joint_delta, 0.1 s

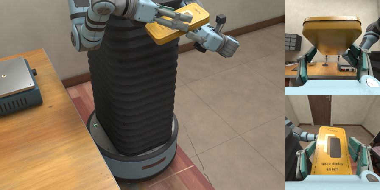R joints 26 7 120 -102 99 -38, 381 -21 259, 13 93 -35, 99 -11 7, 92. L joints 17 -3 71 118 -92 93, 381 -6 223, -4 -86 51, -100 7 5, 91. Torso joints 302. Camera 1048 -496 635, -68 36 -64, 47 88 0

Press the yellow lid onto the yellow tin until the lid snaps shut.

R500498500498500501482 L500499502497500500481
